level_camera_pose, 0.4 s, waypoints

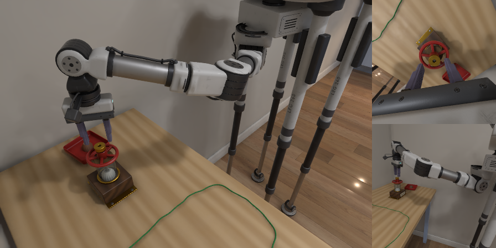R -243 440 500, -2 100 -2, -97 -2 -23, 48. Base. Camera 1502, -1 62 78, 100 2 0
R439610375498600498403498477048 B500500500

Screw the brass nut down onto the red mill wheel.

R443605378481597486403483514090
